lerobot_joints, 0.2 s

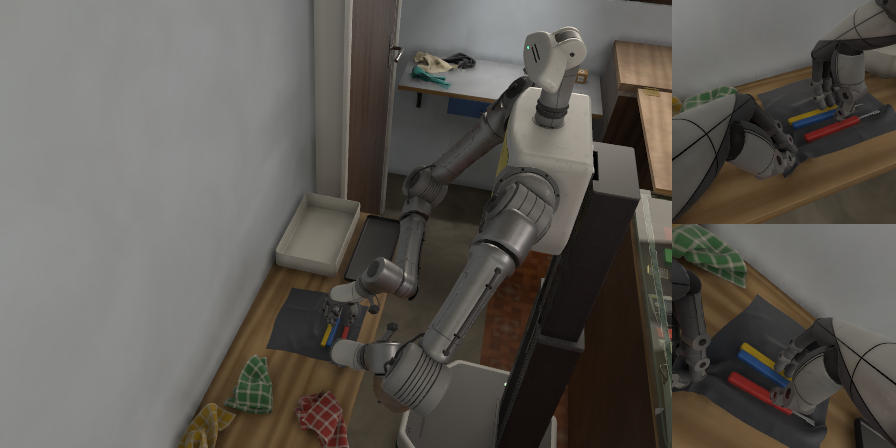R joints 40 2 -90 82 1 -83 100, 470 162 40, 1 0 -100, 100 3 1, 21, tips 15 32 134, 25 68 135, 7 69 135, -11 69 131. L joints 29 67 -97 100 -55 -30 161, 419 262 29, 5 -42 -91, -100 -1 -5, 0, tips 18 -46 133, 26 -56 136, 6 -54 135, -11 -55 131. Torso joints 906. Base. Camera 178 1222 1371, 21 -72 -66, -96 -29 1
{"right_j1.pos": 40.1, "right_j2.pos": 1.6, "right_j3.pos": -90.3, "right_j4.pos": 81.8, "right_j5.pos": 1.0, "right_j6.pos": -82.7, "right_j7.pos": 99.8, "right_grip.pos": 20, "right_thumb_x.pos": 15.5, "right_thumb_y.pos": 31.6, "right_thumb_z.pos": 133.9, "right_index_x.pos": 25.2, "right_index_y.pos": 68.3, "right_index_z.pos": 135.5, "right_middle_x.pos": 6.6, "right_middle_y.pos": 69.5, "right_middle_z.pos": 134.9, "right_ring_x.pos": -11.4, "right_ring_y.pos": 69.5, "right_ring_z.pos": 131.2, "left_j1.pos": 28.5, "left_j2.pos": 66.6, "left_j3.pos": -97.1, "left_j4.pos": 100.4, "left_j5.pos": -55.0, "left_j6.pos": -30.3, "left_j7.pos": 160.8, "left_grip.pos": 0, "left_thumb_x.pos": 17.9, "left_thumb_y.pos": -46.0, "left_thumb_z.pos": 133.1, "left_index_x.pos": 25.8, "left_index_y.pos": -56.2, "left_index_z.pos": 136.1, "left_middle_x.pos": 5.8, "left_middle_y.pos": -54.3, "left_middle_z.pos": 135.4, "left_ring_x.pos": -11.2, "left_ring_y.pos": -55.5, "left_ring_z.pos": 131.5, "t1.pos": 905.5, "forward.pos": 0.0, "left.pos": 0.0, "turn_left.pos": 0.0}

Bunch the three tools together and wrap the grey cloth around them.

{"right_j1.pos": 38.9, "right_j2.pos": 2.2, "right_j3.pos": -90.9, "right_j4.pos": 83.9, "right_j5.pos": -0.1, "right_j6.pos": -83.9, "right_j7.pos": 100.0, "right_grip.pos": 20, "right_thumb_x.pos": 15.5, "right_thumb_y.pos": 30.6, "right_thumb_z.pos": 133.9, "right_index_x.pos": 24.1, "right_index_y.pos": 67.7, "right_index_z.pos": 135.1, "right_middle_x.pos": 6.6, "right_middle_y.pos": 69.4, "right_middle_z.pos": 134.9, "right_ring_x.pos": -11.5, "right_ring_y.pos": 69.5, "right_ring_z.pos": 131.2, "left_j1.pos": 28.5, "left_j2.pos": 66.6, "left_j3.pos": -97.1, "left_j4.pos": 100.4, "left_j5.pos": -55.1, "left_j6.pos": -30.3, "left_j7.pos": 160.9, "left_grip.pos": 0, "left_thumb_x.pos": 18.9, "left_thumb_y.pos": -48.9, "left_thumb_z.pos": 132.1, "left_index_x.pos": 25.3, "left_index_y.pos": -53.8, "left_index_z.pos": 135.4, "left_middle_x.pos": 5.8, "left_middle_y.pos": -53.8, "left_middle_z.pos": 135.3, "left_ring_x.pos": -11.1, "left_ring_y.pos": -55.7, "left_ring_z.pos": 131.5, "t1.pos": 905.5, "forward.pos": 0.0, "left.pos": 0.0, "turn_left.pos": 0.0}
